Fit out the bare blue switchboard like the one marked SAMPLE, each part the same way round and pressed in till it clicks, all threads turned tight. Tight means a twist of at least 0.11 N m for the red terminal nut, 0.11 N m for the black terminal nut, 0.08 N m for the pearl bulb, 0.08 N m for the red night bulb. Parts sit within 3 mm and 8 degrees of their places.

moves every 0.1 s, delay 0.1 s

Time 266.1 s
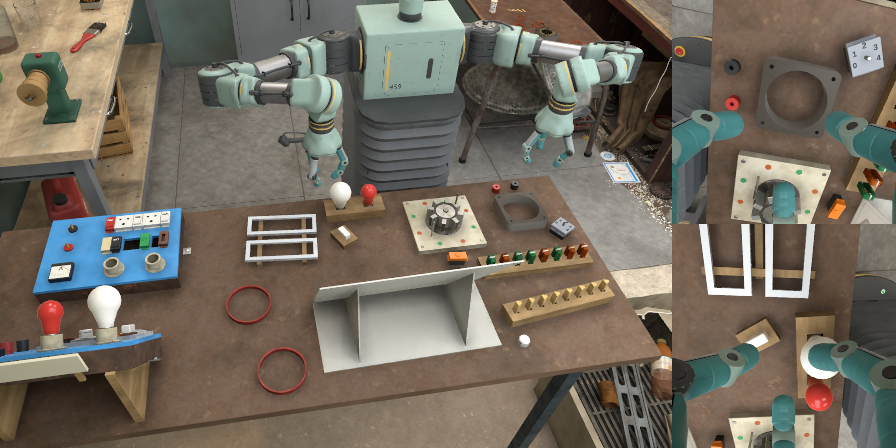C547 R493726504500600501541499591041t500471647i525514646m475514646e430680533 L638726524500600501576501436066t500541647i536479647m464479647e689684569

L515519479500503500500
L526533466500504500500
L532541456499506500500
L536547451499506499500
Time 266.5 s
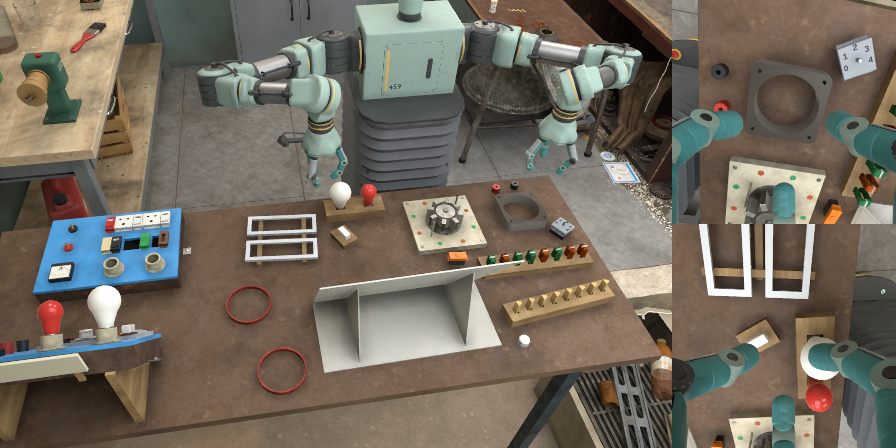C547 R493726504500600501541499591041t500471647i525514646m475514646e430680533 L642732517499600501575502433068t500542647i536479647m464479647e688687567

L537549450498507499500
L533550456499507499500
L528550463498507499500
L519546476
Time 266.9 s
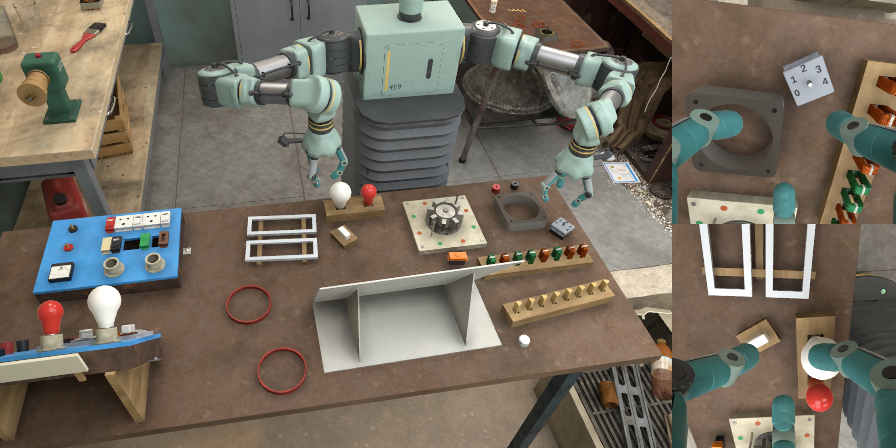C547 R493726503500600501541499591041t500471647i525514646m475514646e430680533 L653748502500600501570501428068t500542647i536479647m464479647e686694563

L510538487
L504525495499502500500
hold
hold
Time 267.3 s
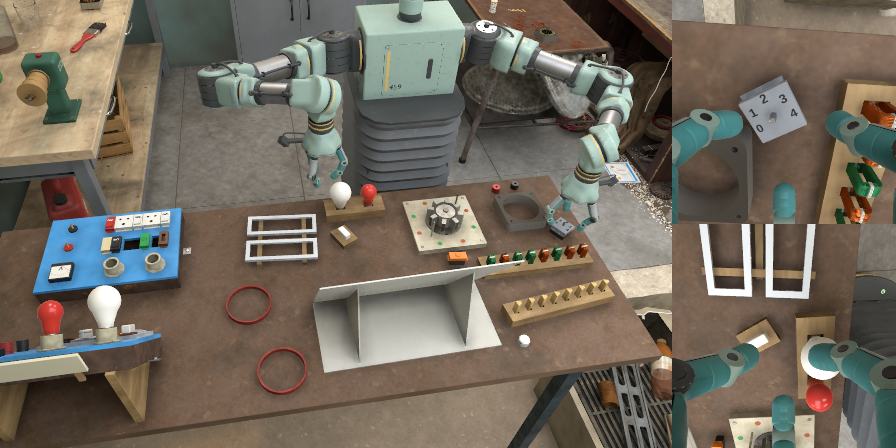C547 R493726504500600501541499591041t500471647i525514646m475514646e430680533 L657759497500600500567500426068t500542647i536479647m464479647e685699562

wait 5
L499498501
hold
hold
L502501508500503499500t500499500i499500500m501500500
